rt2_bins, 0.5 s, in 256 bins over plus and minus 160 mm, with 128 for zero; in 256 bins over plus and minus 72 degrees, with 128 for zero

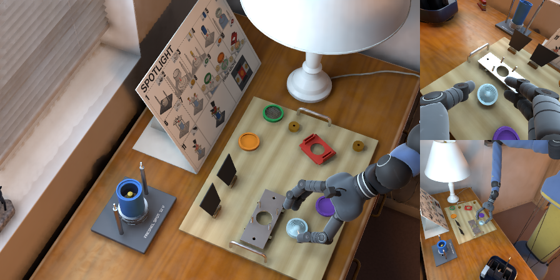R 531 -380 820, 63 32 -71, 57 -81 14, 61, tips 0 -42 177, 15 41 178, -15 41 178. Base. Camera 406 408 2222, 24 -53 -81, -92 -39 -1

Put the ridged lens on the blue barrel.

0 127 127 115 128 128 128 154 128 128 128 128 128 128 128 128 128 128 128 128
